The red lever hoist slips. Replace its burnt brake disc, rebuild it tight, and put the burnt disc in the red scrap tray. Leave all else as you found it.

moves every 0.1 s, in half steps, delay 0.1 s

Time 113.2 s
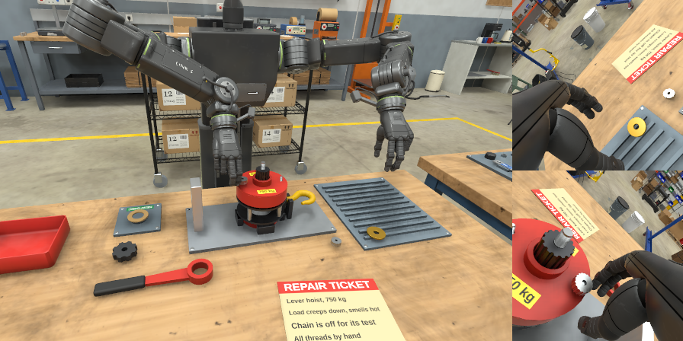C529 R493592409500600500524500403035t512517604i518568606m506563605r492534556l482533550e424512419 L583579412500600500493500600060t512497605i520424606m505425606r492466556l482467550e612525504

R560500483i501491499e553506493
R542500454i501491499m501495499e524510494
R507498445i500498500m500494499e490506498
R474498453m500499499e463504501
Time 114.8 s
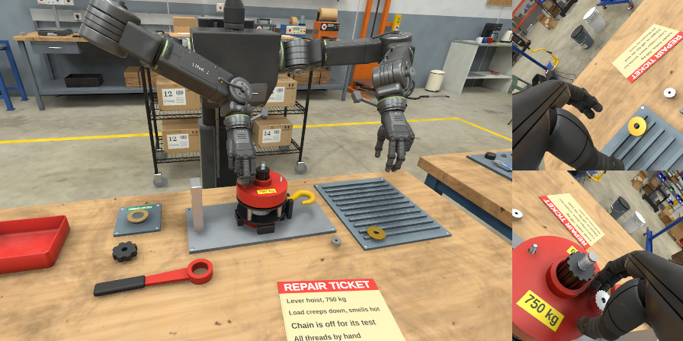C529 R499593407499600500524500403034t512516604i520561606m505564606r492534556l482533550e426513418 L584579412500600500492500600060t512497605i520424606m505425606r492466556l482467550e612525504

Ri500501500m500499500
Ri500501500
hold
Rm500501500
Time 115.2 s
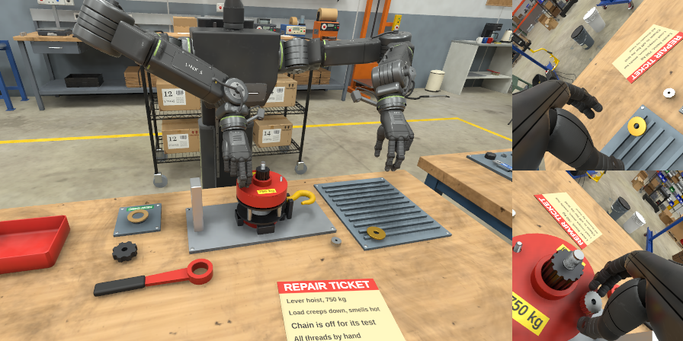C529 R497593406500600500524500403033t512516604i520562606m505562605r492534556l482533550e425513418 L584579412500600500492500600060t512497605i520424606m505425606r492466556l482467550e612525504

R512498495
R533498483499500499500
R534498475
R505500473
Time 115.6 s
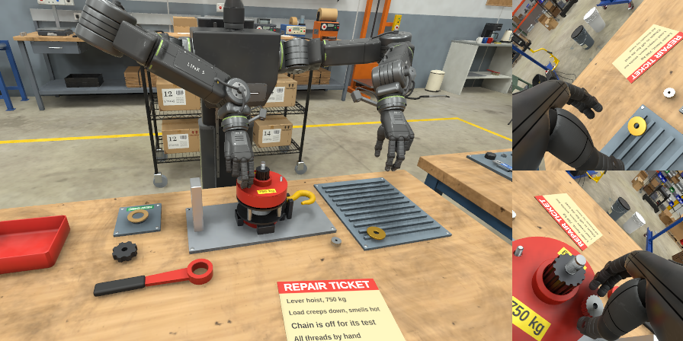C529 R500592404500600500524500403034t512516605i520562606m505563605r492534556l482533550e429513418 L584579412500600500492500600060t512497605i520424606m505425606r492466556l482467550e612525504

R471498477e469498504
R444498483e447496507
R436498504t495506500e444494510
R437500538t491509500e453494511
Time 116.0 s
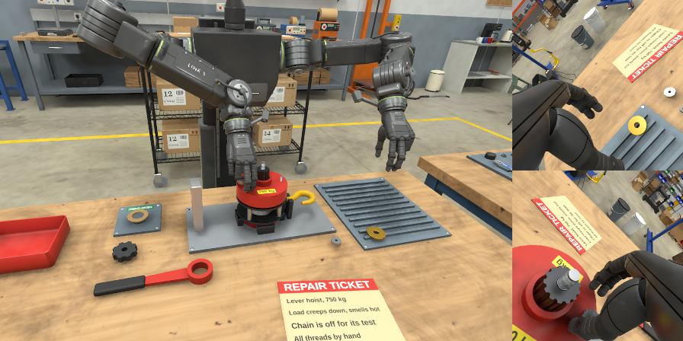C529 R498592401500600500524500403043t522507605i520562606m505563605r492534556l482533550e423513418 L584579412500600500492500600060t512497605i520424606m505425606r492466556l482467550e612525504

R465502556t490513499
R504500558t497504499
R541500542t500499500
R561498526
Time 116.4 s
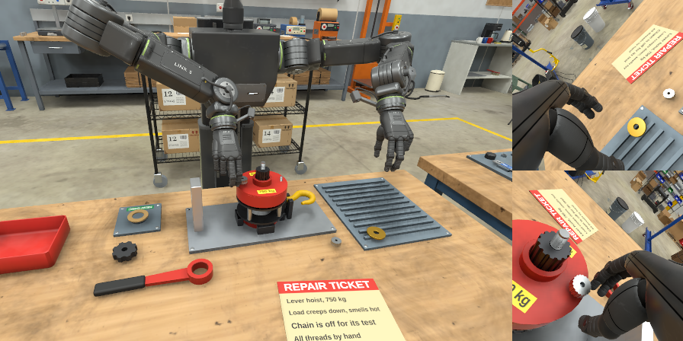C529 R493592408500600499524499403033t511519604i519565606m505563605r492534556l482533550e422513419 L583579412500600500492500600060t512497605i520424606m505425606r492466556l482467550e612525504

R564500502
R552498468i501491499e540506493
R522498447m501493499e511502498
R488498446i500499500m500497500
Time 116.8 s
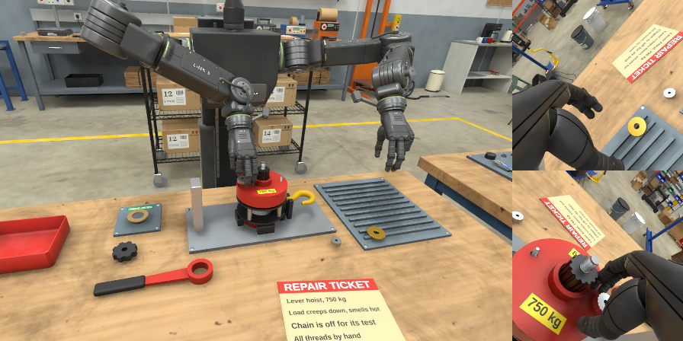C529 R503592407500600500524500403034t513516605i520562605m505564605r492534556l482533550e430513417 L584579412500600500492500600060t512497605i520424606m505425606r492466556l482467550e612525504

R458500463i500501500m500499500
R442500477m500501500
R436500504t494503499m500501500
R439500537t489507499e453496511
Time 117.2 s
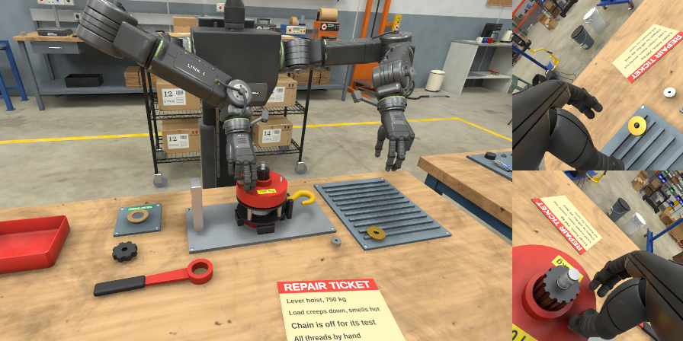C529 R498592401500600500524500403042t523508605i520562605m505562605r492534556l482533550e422513418 L584579412500600500492500600060t512497605i520424606m505425606r492466556l482467550e612525504

R465500556t490511499e480496505
R504500558t497504499e523494498
R541498542t500501500e551498491
R561498526t501499500e567500490
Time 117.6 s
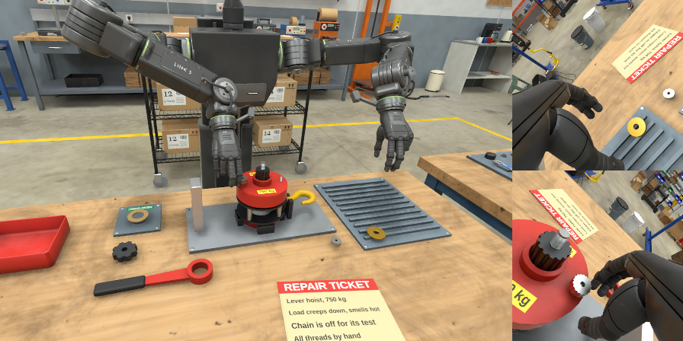C529 R492593408500600499524499403034t511518604i520565605m505563605r492534556l482533550e422513419 L583579412500600500492500600060t512497605i520424606m505425606r492466556l482467550e612525504

R565498500e559506490
R552500468i500491500e540506493
R524498446m501493499
R487498447i500499500m500498499
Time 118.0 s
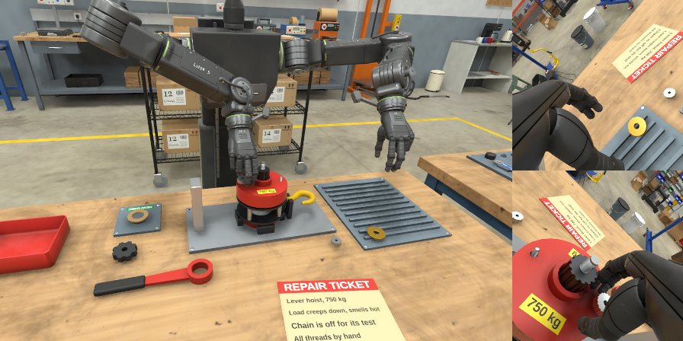C529 R503592407500600500524500403034t512517604i520562605m505564605r492534556l482533550e430513417 L584579412500600500492500600060t512497605i520424606m505425606r492466556l482467550e612525504

R458500463i500501500
R441500480m500501500
R437500506
R440500535t491509500e453494511
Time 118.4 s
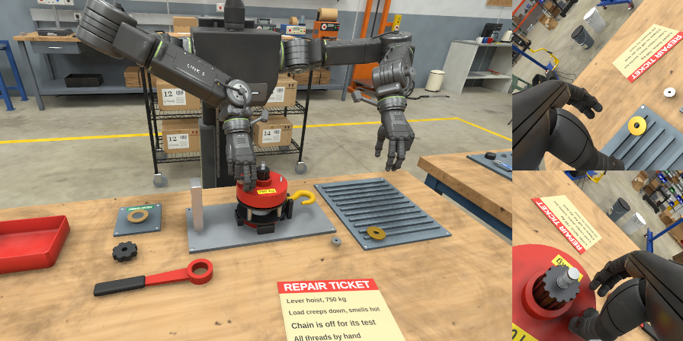C529 R497592401500600500524500403043t518507605i520562605m505563605r492534556l482533550e422514418 L584579412500600500492500600060t512497605i520424606m505425606r492466556l482467550e612525504

R468500557t495510500e483494505
R507500558t499502500e521496497
R542498543t501500500e554498491
R561498526t502498500e570498491
